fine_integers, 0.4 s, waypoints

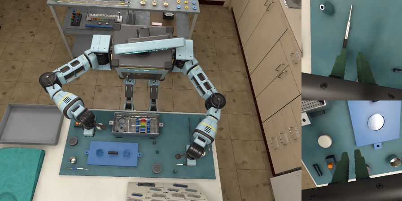R 492 -271 164, 1 0 -100, 100 0 1, 12. L 615 298 71, 1 -1 -100, -100 3 -1, 20. Base. Camera 919 9 1358, -48 4 -88, -2 100 5
49199,-27139,16367,22180,22167,85,1247,61456,29809,7075,21885,-22500,169,2047,0,0,0

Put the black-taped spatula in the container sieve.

49090,-27117,16417,22180,22171,79,1247,61347,29837,7155,21885,-22494,161,2047,2864,-306,-19
